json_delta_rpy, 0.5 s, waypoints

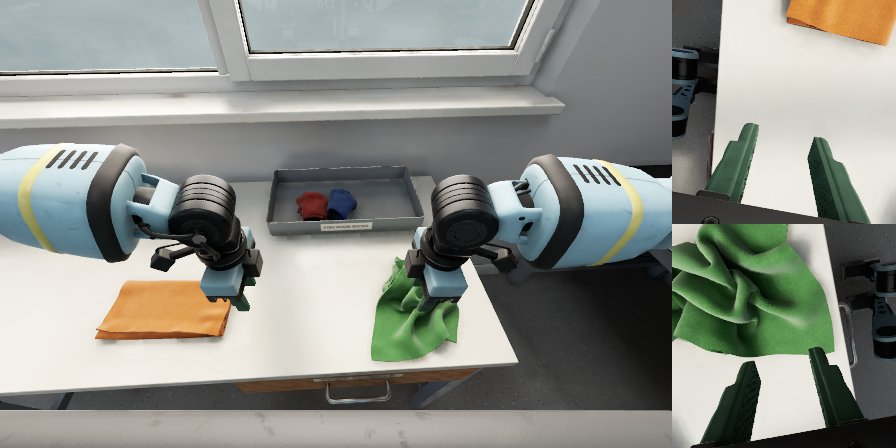R 388 -155 933, -1 1 -100, -100 -1 1, 39. L 390 164 932, -1 0 -100, 100 0 -1, 40. Base. Head 0 48. Camera 156 0 1379, 67 0 -74, 0 -100 0

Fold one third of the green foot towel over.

{"right": {"position": {"x": -0.5, "y": 0.0, "z": 0.2}, "rotation": {"roll": -0.1, "pitch": -0.8, "yaw": -0.1}}, "left": {"position": {"x": 0.6, "y": -0.6, "z": 0.2}, "rotation": {"roll": 0.0, "pitch": -0.5, "yaw": 0.0}}, "base": {"forward": -4.9, "left": -64.0, "turn_left": 0.0}, "head": {"pan": 0.0, "tilt": -0.1}}
